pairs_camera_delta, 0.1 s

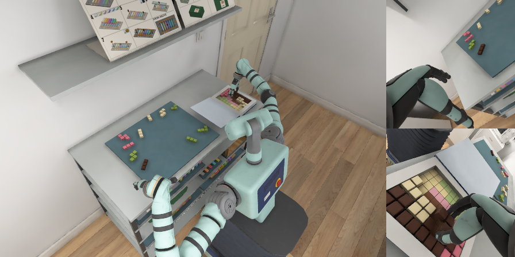R 287 -247 1688, 13 51 85, -65 69 -31, 40, tips 13 13 105, 18 65 105, 3 65 106. L -192 271 1013, -3 67 74, 80 46 -39, 81, tips 13 10 103, 18 -89 104, 3 -90 105. Base. Camera 1134, 3 -67 -74

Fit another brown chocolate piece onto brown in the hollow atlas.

R: position x=+0 y=+7 z=+6 rotation rx=+0.9 ry=-1.1 rz=-0.3 grip=-15 thumb thumb_x=+0 thumb_y=+5 thumb_z=+0 index index_x=+0 index_y=-2 index_z=-1 middle middle_x=+0 middle_y=-2 middle_z=-1 | L: position x=+0 y=+0 z=+0 rotation rx=+0.0 ry=+0.0 rz=+0.0 | base forward=+0 left=+0 turn_left=+0.0
